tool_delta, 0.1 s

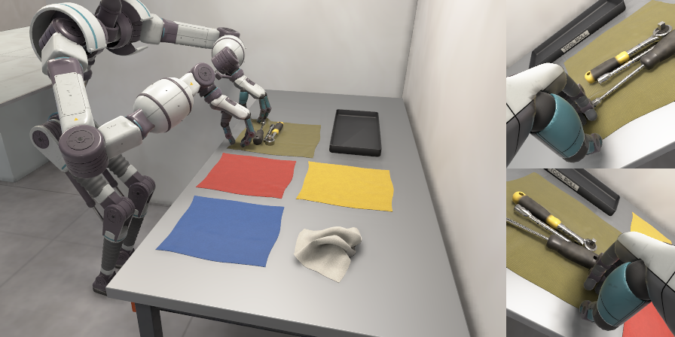R -56 555 1354, 2 100 0, 97 -2 -23, 20, tips 22 40 152, 30 78 153, 6 81 153. L 2 554 1588, 2 100 -1, -97 2 24, 23, tips 22 -37 152, 30 -80 154, 6 -82 154. Base. Camera 1435, 0 44 90, 100 0 0

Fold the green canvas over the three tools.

R500502503499500500480t502519494i500488496m500493498 L500498503500500500477t502479493i500513496m500507498 B500500500
